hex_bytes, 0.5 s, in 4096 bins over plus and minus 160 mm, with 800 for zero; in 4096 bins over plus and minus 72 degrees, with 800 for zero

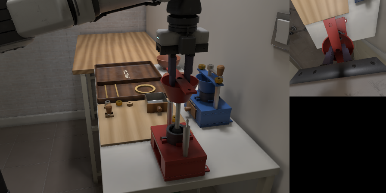R 84 235 574, 0 100 0, 98 0 19, 26. Camera 1328, 0 44 90, 100 1 0

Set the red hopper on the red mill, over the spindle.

7FE806943800800800FF0
